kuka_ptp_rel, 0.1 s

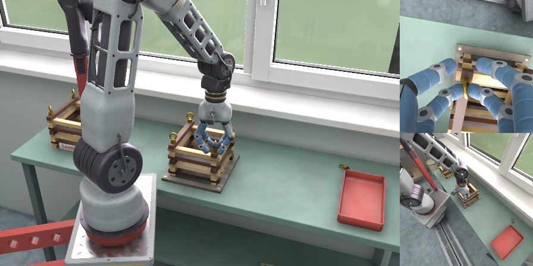R joints -39 6 135 -4 41 -125, 586 205 874, -1 -7 -100, -98 22 0, 23, tips 19 -19 146, 18 20 146, -18 7 145, -18 -9 146. Torso joints 296. Base. Camera 484 -894 1584, 5 86 -52, 100 -5 0

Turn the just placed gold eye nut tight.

PTP_REL {A1 0.00, A2 -0.49, A3 0.68, A4 1.39, A5 -0.97, A6 11.51}
GRIP(22.6)
